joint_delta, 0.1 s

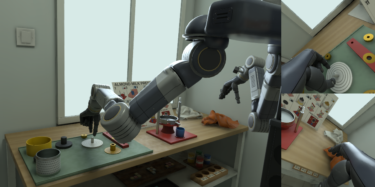R joints 36 27 -2 119 23 -113 -19, 416 -347 222, 0 0 -100, 100 0 0, 96, tips 15 -12 123, 21 106 124, 4 106 125, -13 107 122, -28 104 102. L joints 65 51 -74 78 41 -58 11, 571 375 75, 0 0 -100, -100 -7 0, 17, tips 14 -24 125, 15 -69 126, 6 -44 75, -10 -40 66, -21 -39 59. Torso joints 573. Base. Camera -409 696 452, 85 -49 -18, -49 -87 6

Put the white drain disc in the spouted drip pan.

L501498500495501505494500t500500500i500500500m500500500r500500500l500500500 B500500500
